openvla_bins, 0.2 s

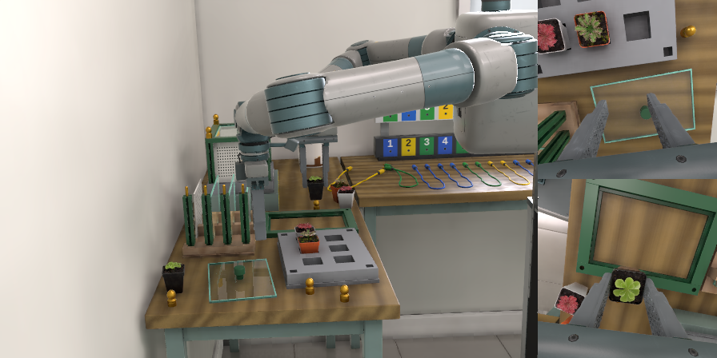R 132 10 1859, 5 97 25, -100 6 -3, 48. L -21 115 1476, 6 97 25, 7 25 -97, 60. Base. Camera 586, -5 -97 -25

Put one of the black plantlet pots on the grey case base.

131 136 92 128 128 128 91 96 134 115 128 125 128 119 128 128 128
